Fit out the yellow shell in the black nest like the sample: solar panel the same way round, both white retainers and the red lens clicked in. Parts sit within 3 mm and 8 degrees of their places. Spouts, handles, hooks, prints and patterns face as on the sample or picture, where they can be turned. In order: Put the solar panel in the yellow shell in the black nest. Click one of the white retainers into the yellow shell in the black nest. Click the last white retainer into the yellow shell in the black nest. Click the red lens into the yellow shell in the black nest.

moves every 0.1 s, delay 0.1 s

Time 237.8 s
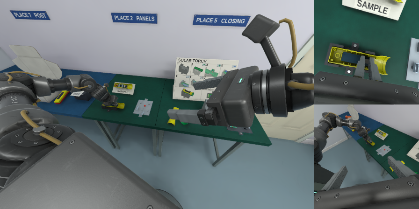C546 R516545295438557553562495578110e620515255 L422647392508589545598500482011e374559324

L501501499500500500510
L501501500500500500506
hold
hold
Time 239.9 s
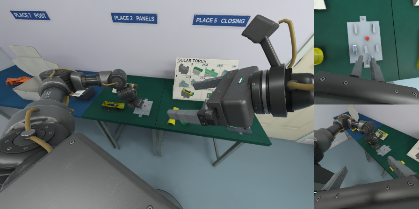C546 R516545295438557553562495578110e619515255 L472641376519592536588500453020e398566344

L506518497
L501511499
L500504500500500500500
L500501500
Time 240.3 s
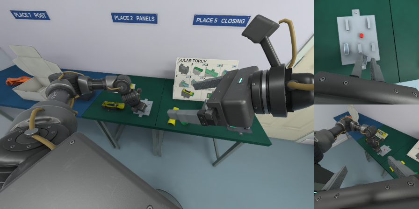C546 R516545295438557553562495578110e620515255 L475648375519592535587500451020e402570345

hold
hold
hold
L500505501500501500500
L500510502
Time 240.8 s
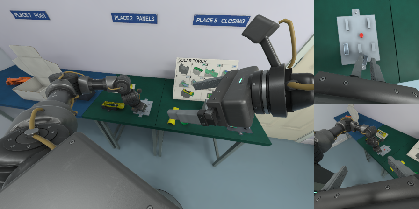C546 R516545295438557553562495578110e620515255 L475648375519592535587500451020e402571345

L500512502
L500511501
L500507500
L500504499
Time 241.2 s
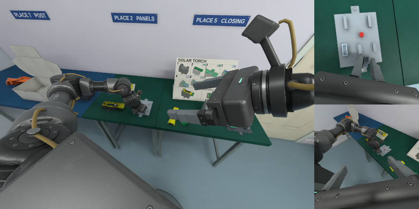C546 R516545295438557553562495578110e620515255 L475652376520592535587500451020e402573345

L501502499
hold
L500500500
L500499500500500500480
hold
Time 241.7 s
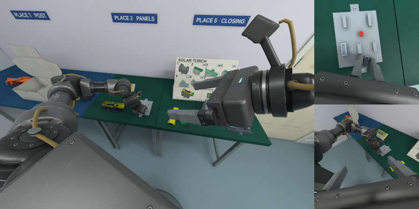C546 R516545295438557553562495578110e620515255 L475653376520592535587500451020e402573345

L500500500
L500500500
L500499500
L500492500
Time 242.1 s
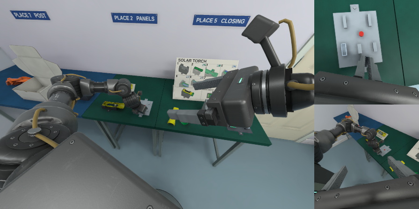C546 R516545295438557553562495578110e620515255 L475653376520592535587500451010e402573345

L499483500
L492470502500499500500
L481463506500497500500
L465470510500494500500
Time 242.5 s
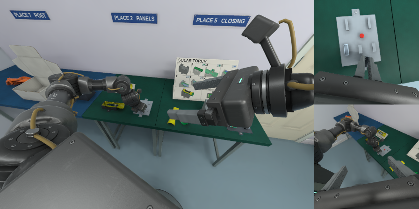C546 R516545295438557553562495578110e620515255 L473645377520592535587500451010e399568344

L452482514500492500500
L445493516500491500500
L443496517500491500500
L442497517500490500500
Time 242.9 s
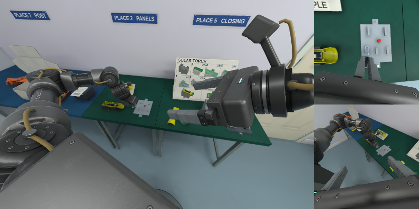C546 R516545295438557553562495578110e620515255 L455638382516592537592500461010e386563336

L442497517500490501500
L443496517500490501500
L444497517500491500500
L448503515500492500500
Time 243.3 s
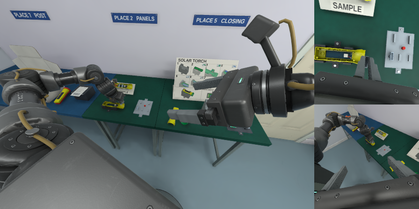C546 R516545295438557553562495578110e620515255 L432637389510592538596500474010e376558327

L456509513501493500500
L471516508501495500500
L485518504500497500500
L495516501
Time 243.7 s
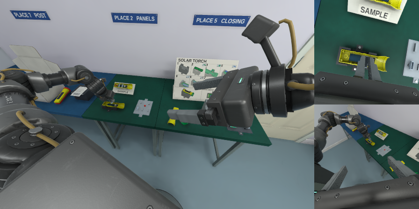C546 R516545295438557553562495578110e620515255 L417641394508592539598500482010e373557323

L499510500
L501504500
hold
hold
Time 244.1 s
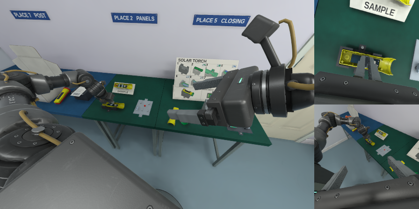C546 R516545295438557553562495578110e620515255 L416645394507592539598500482010e373558324

hold
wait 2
L500502500
L500504499
L500507499
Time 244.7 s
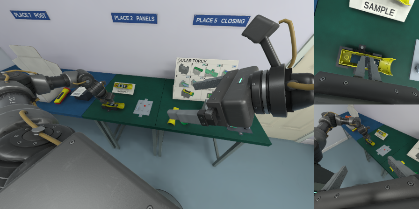C546 R516545295438557553562495578110e620515255 L416645394507592539598500482010e373558324

L500507500
L500508500
L500508500
L500509499
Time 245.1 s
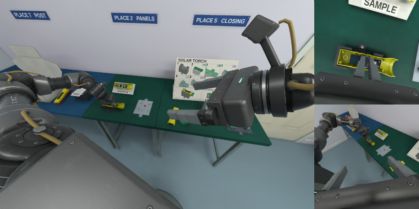C546 R516545295438557553562495578110e620515255 L416648394507592539598500482010e374559324

L500511499
L500514499
L500516499
hold
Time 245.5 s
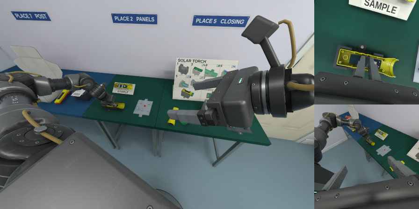C546 R516545295438557554562495578110e619515256 L416648395507591541598500483010e373560325

hold
L500510500
L500505500
L500501500
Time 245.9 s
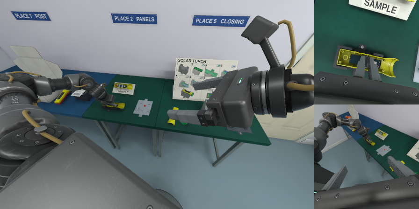C546 R516545295438557553562495578110e619515256 L416648394507591540598500482010e374559325

L500498500
L500497500
hold
hold
